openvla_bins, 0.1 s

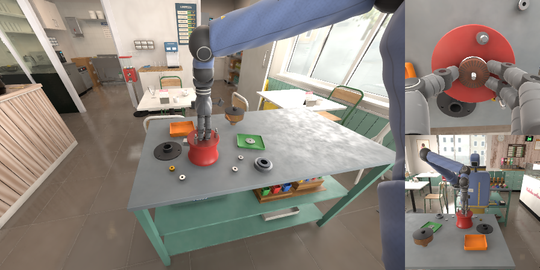R 4 -12 634, 0 82 57, 7 56 -82, 42, tips 0 -33 176, 15 32 178, -15 32 178. Camera 1335, 0 -82 -57

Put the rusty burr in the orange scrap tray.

128 125 126 128 128 128 47 128 128 128 128 128 128 128 128 128
